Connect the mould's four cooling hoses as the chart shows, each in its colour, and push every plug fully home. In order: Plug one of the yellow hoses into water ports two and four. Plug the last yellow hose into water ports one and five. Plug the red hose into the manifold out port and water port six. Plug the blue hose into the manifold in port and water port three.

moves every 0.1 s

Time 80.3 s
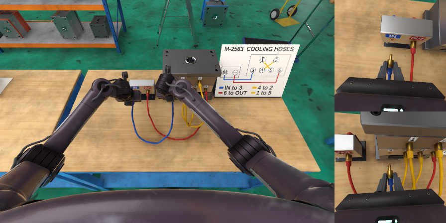C556 R508656375515588545598482501017e559609282 L456664375500589545600500500017e415607274 E500556

R509531517 L501513517
R506518517 L500506515
R503508513 L500501510
R502502506 L501499503
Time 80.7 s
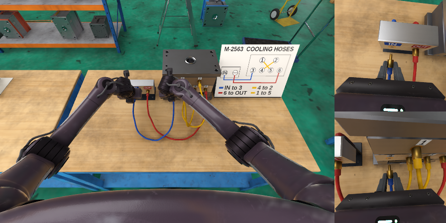C556 R509664382515588545599483500017e557604287 L456667382500589545600500500017e418605279 E500556

hold
R502498498 L501498498
hold
hold
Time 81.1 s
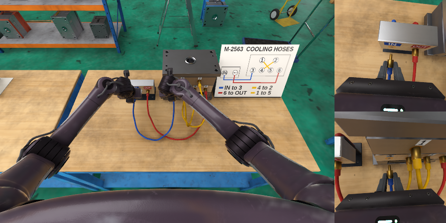C556 R509664382515588545599483500017e557604287 L456667382500589545600500500017e418605279 E500556

hold
hold
hold
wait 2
R502499498
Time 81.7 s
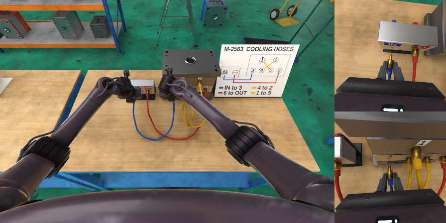C556 R509664382515588545599483500017e557604287 L456667382500589545600500500017e418605279 E500556

L501499498
R502499498
hold
hold
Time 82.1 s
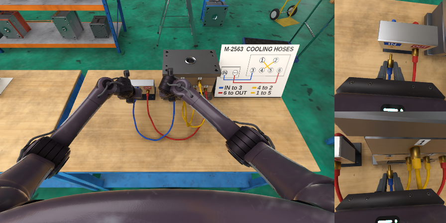C556 R510664382515588545599483500017e558604287 L456667382500589545600500500017e418605279 E500556

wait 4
R501499500 L501498500
R501498501 L501498501
R500498502501500500500 L501498503
R500498503 L500498503
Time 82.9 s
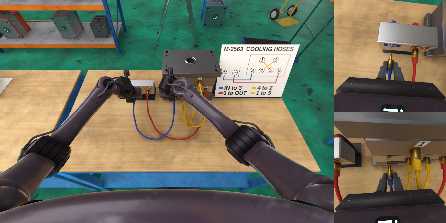C556 R510664383515588545599483500017e557604288 L456667383500589545600500500017e418605280 E500556

R501498503 L500498503501500500500
R501498503 L501498503
R500498503 L501498503
R500498502501500500500 L501498503
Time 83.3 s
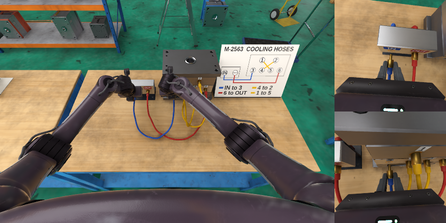C556 R510663385515588546599483500017e556603289 L456667385500589546600500500017e419604281 E500556

R501498503 L500499503
R501498504 L501499504
R500498504 L501498504
R501499504 L501498504
